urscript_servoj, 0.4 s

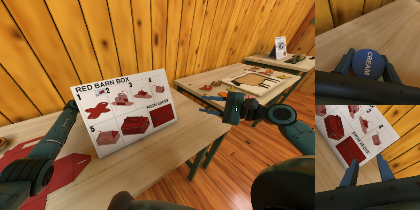R joints -30 54 41 130 111 -43 83, 404 -301 1011, 73 66 -18, 46 -29 83, 40. L joints 58 9 -19 39 -118 48 -50, 757 138 842, 66 -55 -51, -64 -77 0, 55. Torso joints 320. Base. Camera 113 -24 1263, 78 -22 -59, -27 -96 0
servoj([-0.5245, 0.9341, 0.7164, 2.2693, 1.9355, -0.7532, 1.4412]) # right
rq_move(163) # right
servoj([1.0045, 0.1550, -0.3358, 0.6810, -2.0615, 0.8390, -0.8695]) # left
rq_move(127) # left
set_torso([0.320])
set_base([0.000, 0.000, 0.0000])

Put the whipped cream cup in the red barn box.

servoj([-0.5249, 0.9335, 0.7172, 2.2699, 1.9355, -0.7535, 1.4412]) # right
servoj([1.0154, 0.1854, -0.3590, 0.7790, -2.0925, 0.8949, -0.7639]) # left
rq_move(151) # left
set_base([0.000, 0.000, 0.0001])
